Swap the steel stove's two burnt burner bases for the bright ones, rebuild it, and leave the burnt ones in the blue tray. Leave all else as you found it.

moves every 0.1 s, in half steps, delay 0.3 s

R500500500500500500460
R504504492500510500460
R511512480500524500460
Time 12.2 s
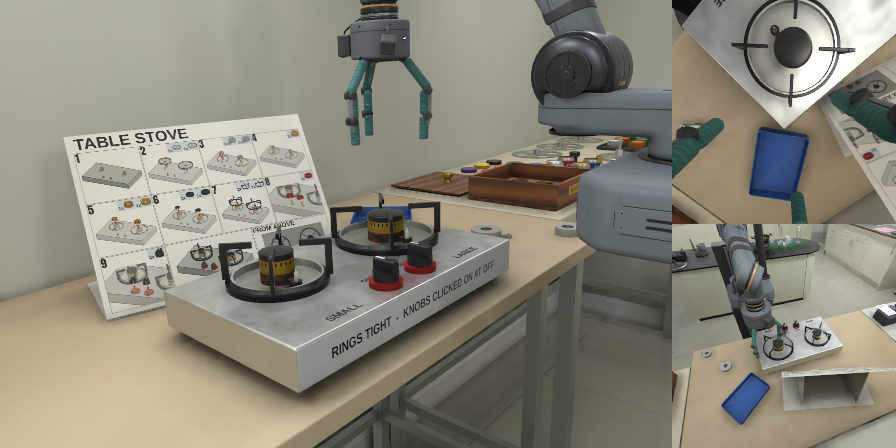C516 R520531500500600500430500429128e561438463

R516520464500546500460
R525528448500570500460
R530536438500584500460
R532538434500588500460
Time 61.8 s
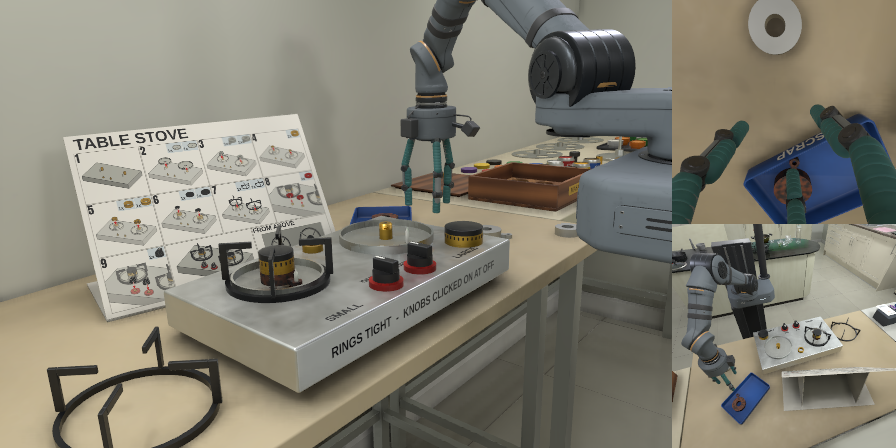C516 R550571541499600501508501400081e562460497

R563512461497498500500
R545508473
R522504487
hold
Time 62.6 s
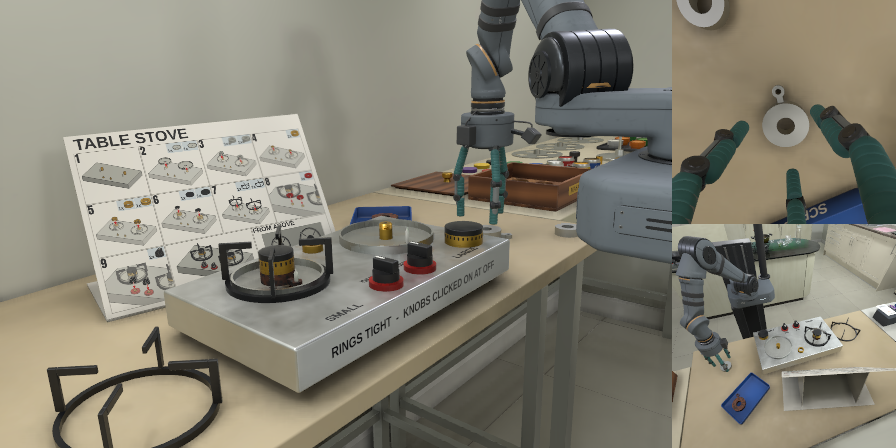C516 R573574527499600500510500401081e576452492

R504516492
R502526496500502500500
R500532500
R498530501
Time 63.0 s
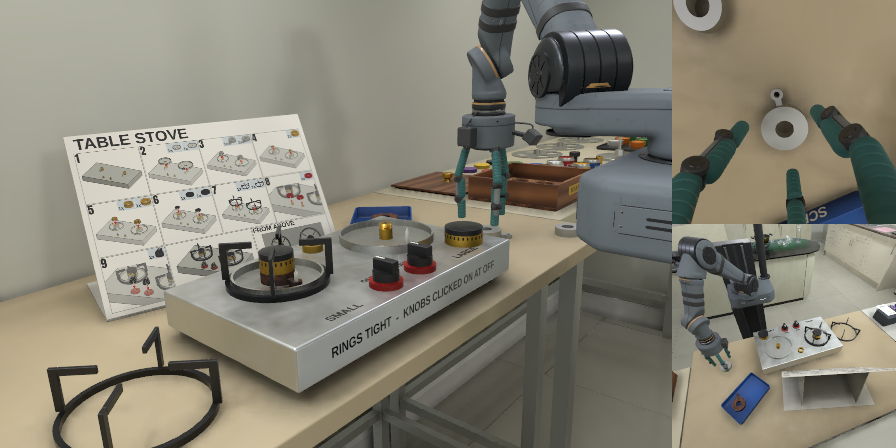C516 R573575526500600500509500400080e576452492

R498522501
R500514500502500499460
R500508500502500499460
R500502500500498500460
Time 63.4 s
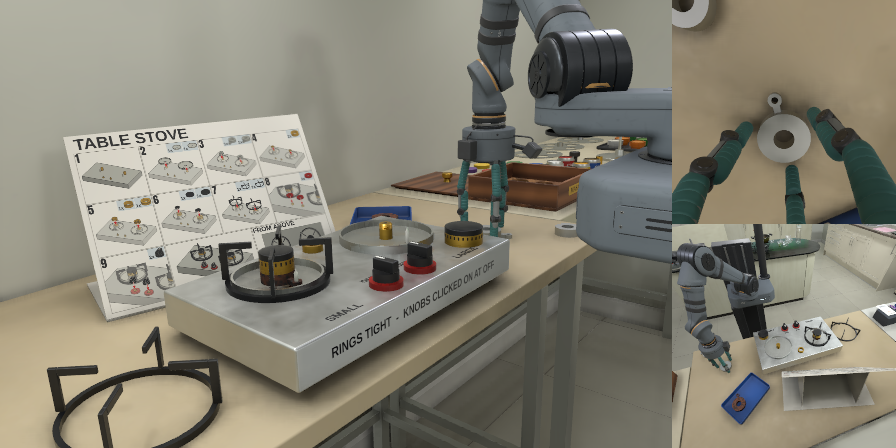C516 R573581526500600500509500400072e575456496

R501500502500496500460
R501500502500498500490
R500500500500498500490
R500500500500500500490
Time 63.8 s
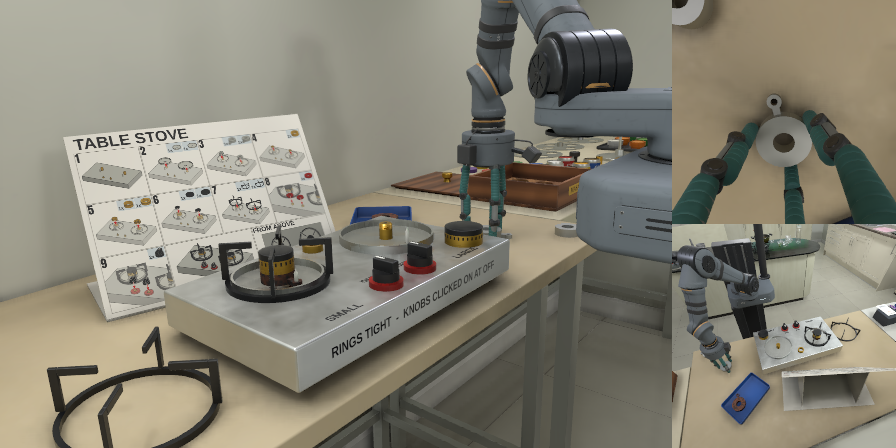C516 R573583526500600500510500400060e575457497

hold
hold
hold
hold
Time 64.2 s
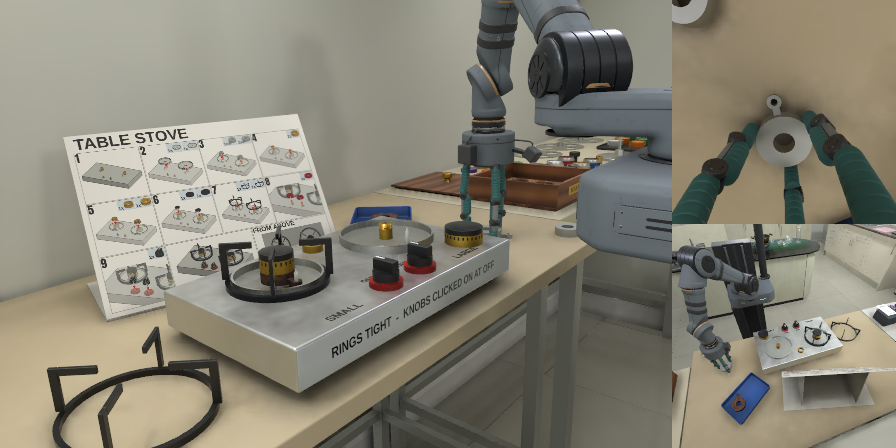C516 R573583526500600500510500401059e575457497

R500486500
R498470497
R483456483500502500500
R464446466500504500500
R446444447499508498500
R434446437497512500500
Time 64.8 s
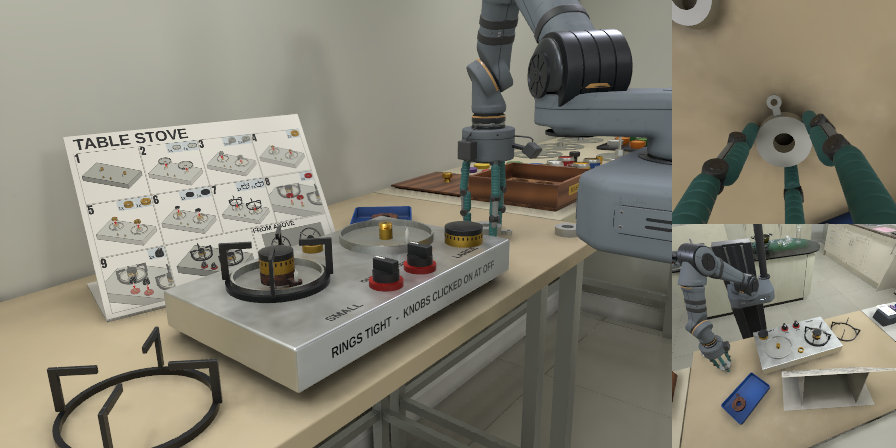C516 R573580526500600500510500401059e575455495

R429450433498514501500
R427452431498514501500
R426454429498512501500
R424458429500512500500
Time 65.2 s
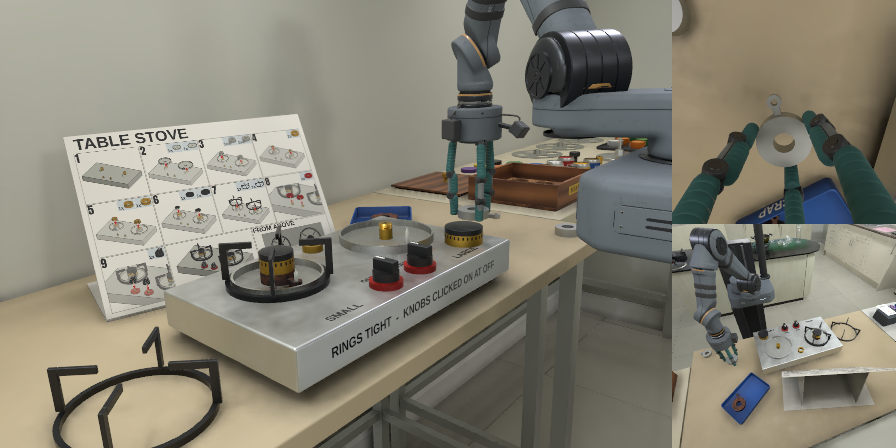C516 R563568516500600500504500400059e569447481

R422464427500512500500
R421470426498514501500
R421476426498514501500
R421480426498512501500e466500438
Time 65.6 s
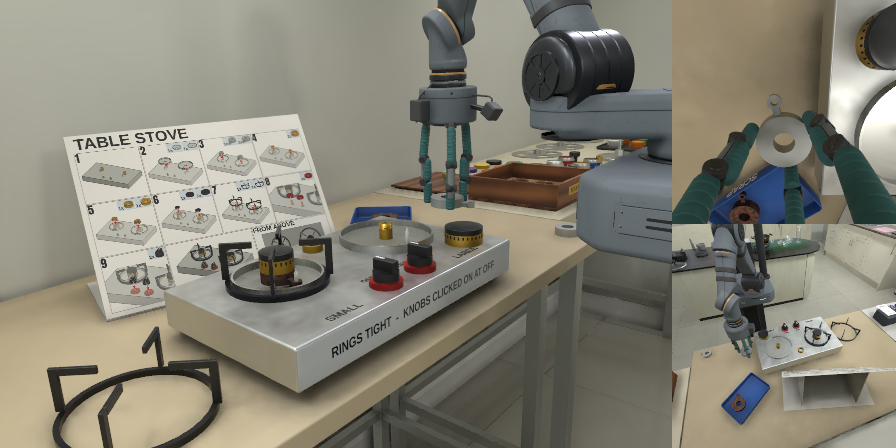C516 R547558501500600501494501400059e562440464

R424486426498512501500
R430494432500514500500
R448508451500512500500
R468518471498508501500
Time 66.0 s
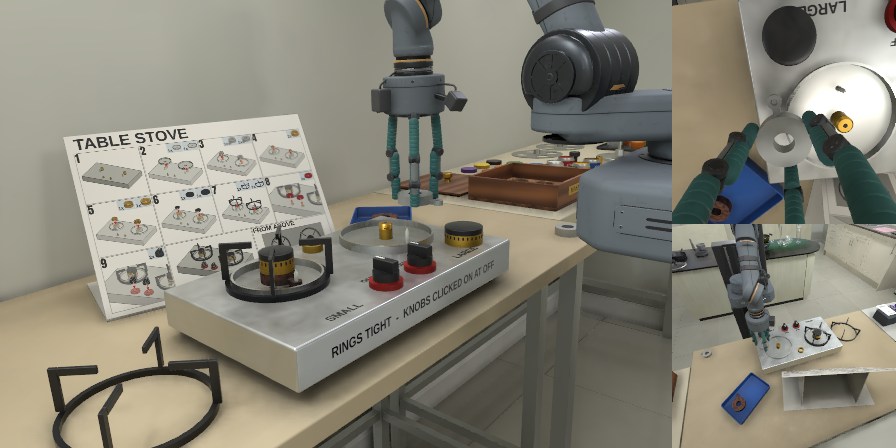C516 R530553485500600500484500401059e555439450

R485514489
hold
hold
hold
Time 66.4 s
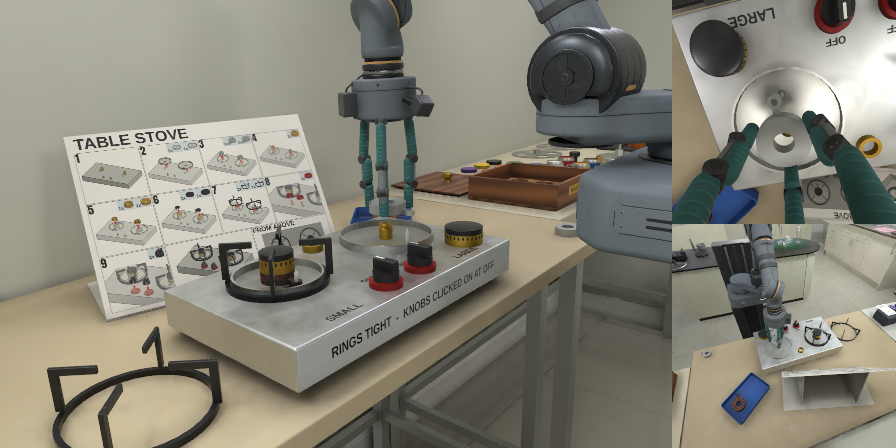C516 R518554474501600500476501403059e549440443

hold
hold
R501510502500504500500
R501522502500506500500
R500530500
